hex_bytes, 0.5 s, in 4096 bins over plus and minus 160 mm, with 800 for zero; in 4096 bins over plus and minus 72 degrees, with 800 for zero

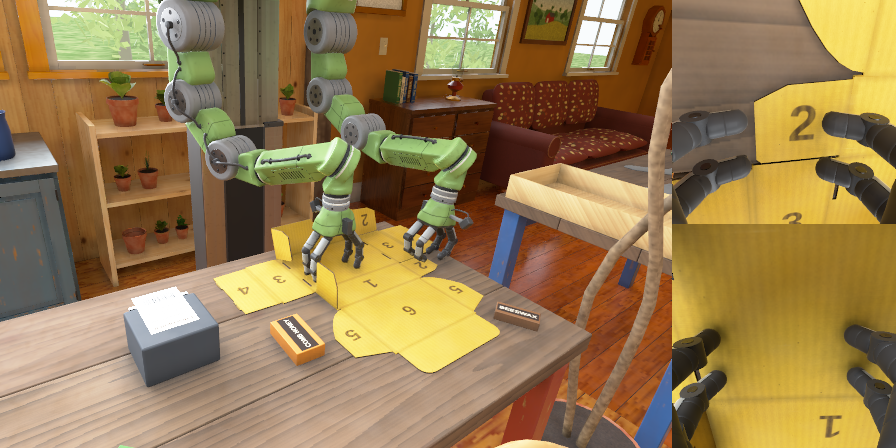R 26 521 910, 1 100 -1, 80 0 60, 90, tips 18 -54 146, 18 52 146, -18 59 146, -18 -55 146. L 254 522 979, -15 98 -12, -78 -19 -60, 48, tips 18 32 130, 18 -32 131, -18 -31 131, -18 31 130. Base. Camera 538, 3 41 91, 100 -7 0

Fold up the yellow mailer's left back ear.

7FA8137F98007FA7F03AA80E80780480081F7FC8007C480980080F80781A81188C7FD8687829E4800800800800800800800800800800800800800800800
